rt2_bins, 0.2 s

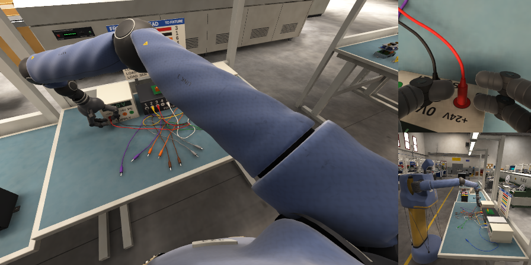R 851 294 51, 19 -23 -95, -14 96 -26, 23, tips 0 -24 158, 15 22 160, -15 22 160. Base. Head -15 48. Camera 134 -20 640, 64 -17 -75, -26 -97 0

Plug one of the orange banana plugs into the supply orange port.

0 125 129 133 128 128 128 218 128 128 128 128 128 128 128 128 128 128 128 128 128 128
